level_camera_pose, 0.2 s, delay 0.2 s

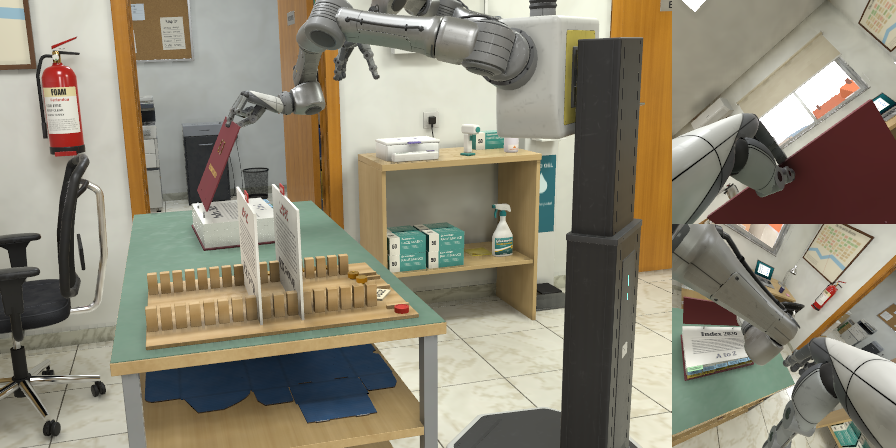R 54 50 2037, 0 100 0, -81 0 58, 104, tips 9 -10 133, 25 112 135, 7 113 135, -11 113 131. L -295 172 2003, -70 68 -21, 65 73 20, 0, tips 17 -44 133, 18 -57 135, 7 -49 68, -11 -47 60. Base. Camera 1333, -1 23 97, 100 3 0
R513512759500600500419500558104t500500500i500500500m500500500r500500500 L426543751430568479565573520000t500500500i500500500m500500500r500500500 B500500500

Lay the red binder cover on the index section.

L426546751429567478564574519000t504467483i507533481m500501500r500501500
